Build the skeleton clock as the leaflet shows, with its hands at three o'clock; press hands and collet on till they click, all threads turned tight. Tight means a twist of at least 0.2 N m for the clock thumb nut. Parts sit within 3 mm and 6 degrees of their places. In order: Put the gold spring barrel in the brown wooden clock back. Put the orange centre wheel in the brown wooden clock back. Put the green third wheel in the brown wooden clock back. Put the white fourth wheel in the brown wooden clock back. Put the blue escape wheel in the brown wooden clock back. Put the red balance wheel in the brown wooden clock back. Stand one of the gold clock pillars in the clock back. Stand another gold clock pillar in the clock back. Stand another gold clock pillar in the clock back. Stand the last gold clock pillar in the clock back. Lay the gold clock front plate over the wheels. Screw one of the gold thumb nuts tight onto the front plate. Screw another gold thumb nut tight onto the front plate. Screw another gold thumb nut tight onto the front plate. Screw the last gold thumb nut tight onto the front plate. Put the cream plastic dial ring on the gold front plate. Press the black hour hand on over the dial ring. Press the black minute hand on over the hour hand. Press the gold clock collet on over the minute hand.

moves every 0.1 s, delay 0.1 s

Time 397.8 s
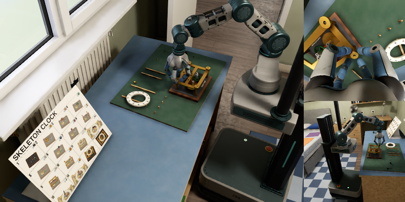C544 R537759559500600500403500524032t500474658i526500657m500525658r474500658e606666566

R502501499500447500500
R502500499500448500500
R501500499500448500500e488507504
R501501500500447500500
R502501500500447501500
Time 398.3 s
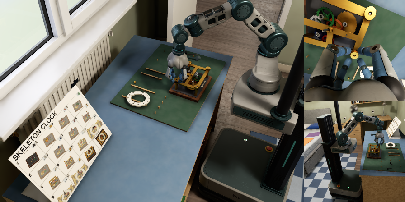C544 R537759559500600500419500442032t500474658i526500657m500525658r474500658e606664567

R502501500500447501500
R502500499501447500500e487506503
R502500499501447500500
R501501499500447500500
R501501499500448500500
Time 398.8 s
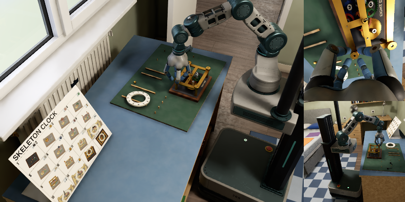C544 R537759559500600500513500401032t500474658i526500657m500525658r474500658e605663567

R501500499500448500500e489508503
R502500499500447500500
R503500500500451501500
R501501500500469501500
R501500499500488500500
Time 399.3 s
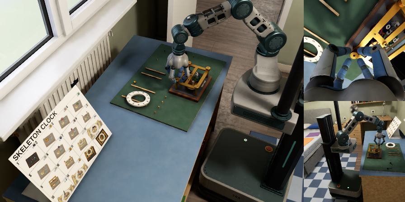C544 R537759559500600500588500452032t500474658i526500657m500525658r474500658e605662567

R502501499
hold
hold
hold
R502503500500492500500t500506500i495500500m500495500r506500500
